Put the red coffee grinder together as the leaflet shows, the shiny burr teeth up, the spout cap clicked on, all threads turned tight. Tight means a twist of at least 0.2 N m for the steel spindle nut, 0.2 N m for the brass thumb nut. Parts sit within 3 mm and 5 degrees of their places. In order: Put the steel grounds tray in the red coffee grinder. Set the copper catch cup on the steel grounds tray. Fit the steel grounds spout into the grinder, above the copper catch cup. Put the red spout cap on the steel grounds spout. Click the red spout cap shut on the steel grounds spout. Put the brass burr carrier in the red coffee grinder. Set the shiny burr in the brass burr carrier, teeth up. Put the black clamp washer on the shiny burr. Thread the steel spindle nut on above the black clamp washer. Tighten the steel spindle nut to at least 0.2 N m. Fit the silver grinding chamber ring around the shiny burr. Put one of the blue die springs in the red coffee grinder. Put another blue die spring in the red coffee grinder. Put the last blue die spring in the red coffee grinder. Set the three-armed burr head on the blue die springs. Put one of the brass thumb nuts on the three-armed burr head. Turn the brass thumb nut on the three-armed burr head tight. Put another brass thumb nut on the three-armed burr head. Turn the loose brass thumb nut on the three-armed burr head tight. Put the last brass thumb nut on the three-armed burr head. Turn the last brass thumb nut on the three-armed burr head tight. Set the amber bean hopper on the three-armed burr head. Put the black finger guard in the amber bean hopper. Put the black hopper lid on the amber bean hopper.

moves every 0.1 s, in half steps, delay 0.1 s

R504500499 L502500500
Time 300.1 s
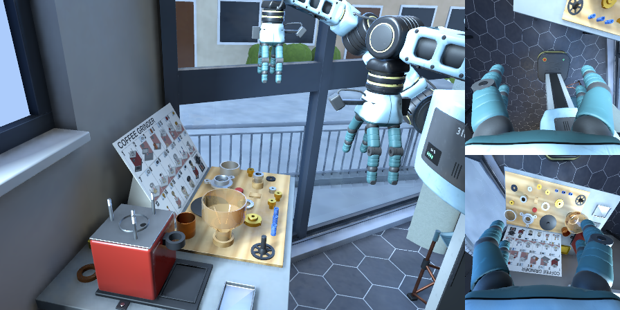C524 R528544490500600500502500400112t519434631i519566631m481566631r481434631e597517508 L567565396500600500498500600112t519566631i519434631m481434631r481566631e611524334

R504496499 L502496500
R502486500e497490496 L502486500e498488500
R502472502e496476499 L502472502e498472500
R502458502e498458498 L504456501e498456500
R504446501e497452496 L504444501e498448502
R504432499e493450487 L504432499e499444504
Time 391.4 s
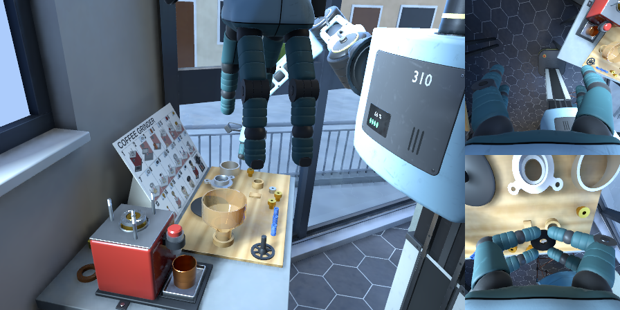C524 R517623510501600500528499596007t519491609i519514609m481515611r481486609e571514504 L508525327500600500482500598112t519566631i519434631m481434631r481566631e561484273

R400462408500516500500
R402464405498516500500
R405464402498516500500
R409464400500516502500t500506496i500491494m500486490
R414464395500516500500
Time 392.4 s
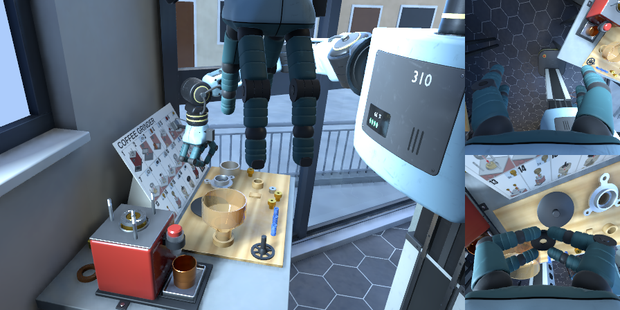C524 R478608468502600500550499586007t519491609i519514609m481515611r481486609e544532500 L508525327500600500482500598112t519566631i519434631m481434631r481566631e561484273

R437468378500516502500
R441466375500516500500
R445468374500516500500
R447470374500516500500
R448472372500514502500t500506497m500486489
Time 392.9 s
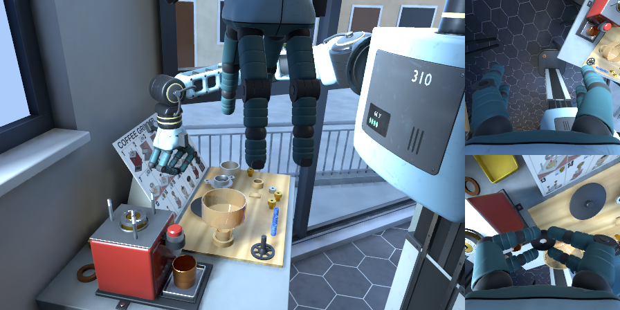C524 R465602445502600500559499580007t519491609i519514609m481515611r481486609e525539487 L508525327500600500482500598112t519566631i519434631m481434631r481566631e561483273

R448476372498510502500
R450484371
R452500381
R459516394
R472534428500500502500
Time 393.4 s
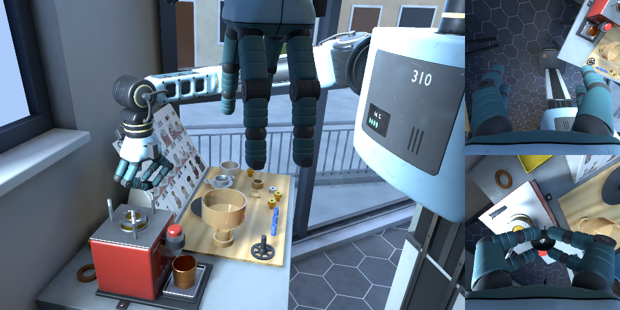C524 R454597418502600500566499575007t519490609i519514609m481515611r481486609e509542467 L508525327500600500482500598112t519566631i519434631m481434631r481566631e561483273

R486542460
R495534485
hold
R502506502
hold
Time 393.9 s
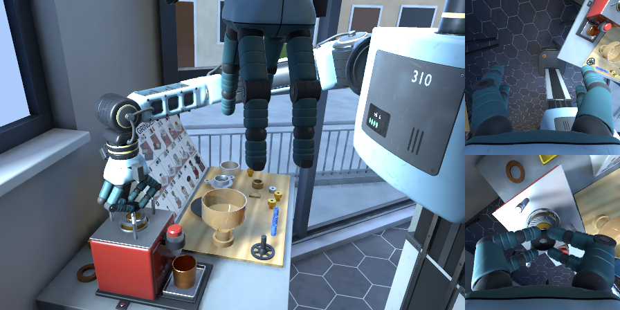C524 R449604406502600500566499575007t519490609i519514609m481515611r481486609e506544457 L508525327500600500482500598112t519566631i519434631m481434631r481566631e561483273

hold
hold
hold
Rm500486488
R503498504
hold
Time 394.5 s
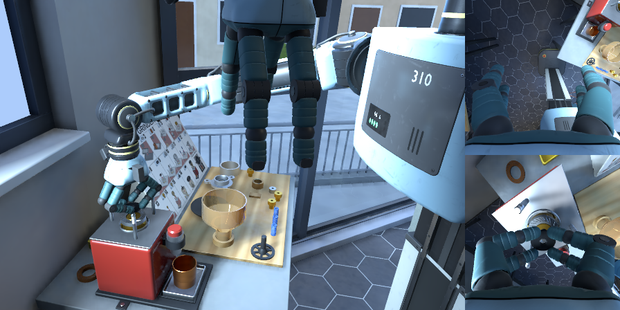C524 R449604406501600500566499575007t519490610i519514609m481515611r481486609e506544457 L508525327500600500482500598112t519566631i519434631m481434631r481566631e561483273

hold
hold
R502500502500500498500
R502500502499500496500
R500500502501500494500
R500500502500500492500
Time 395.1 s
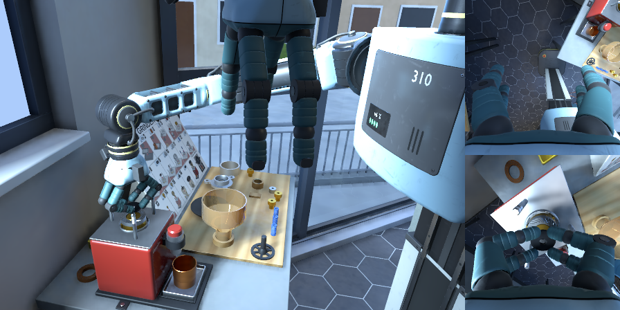C524 R449605406503600499566498575007t519490610i519514609m481515611r481486609e506544457 L508525327500600500482500598112t519566631i519434631m481434631r481566631e561483273

R500506502
R502514502
R504520501
R504524501i500492495r500511492
R502518502
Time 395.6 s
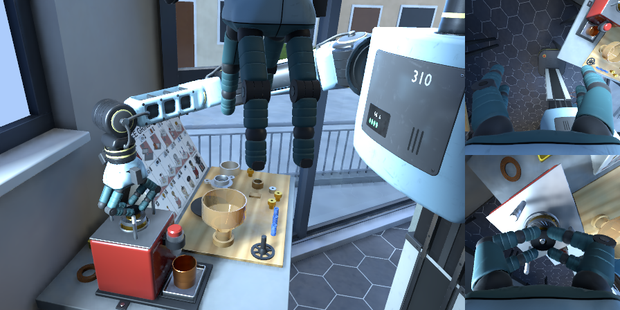C524 R449607407506600500566496575007t519490610i519513609m481515611r481486609e505545455 L508525327500600500482500598112t519566631i519434631m481434631r481566631e561483273

hold
hold
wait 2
Rt500503498i500496497m500492494r500506496
Rt500500499i500501500m500501500r500501500
Rt500498500i500502500m500502500r500498500
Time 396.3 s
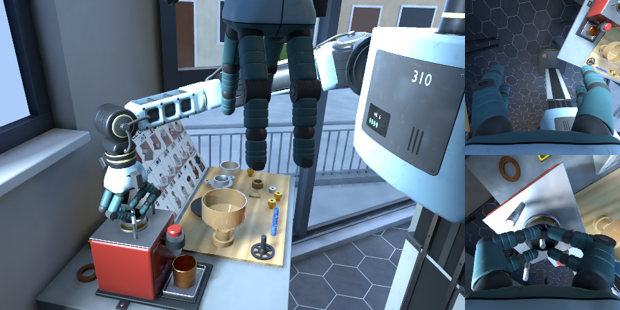C524 R449609407506600500566496575007t519490610i519514609m481515611r481486609e505546454 L508525327500600500482500598112t519566631i519434631m481434631r481566631e561483273

Rt500495500i500505500m500505500r500495500
Rt500487500i500510500m500510499r500489500
Rt500486500i500510500r500490501
hold
Rr500497500
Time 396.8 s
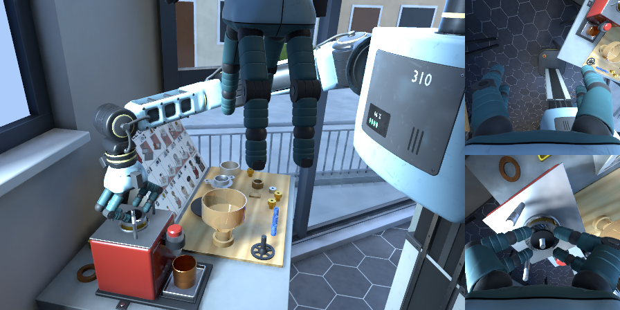C524 R449609407506600500566496575030t519477610i519523609m481524610r481477610e505546454 L508525327500600500482500598112t519566631i519434631m481434631r481566631e561483273

hold
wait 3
R502476500
R502454500
R502434500
R504428499
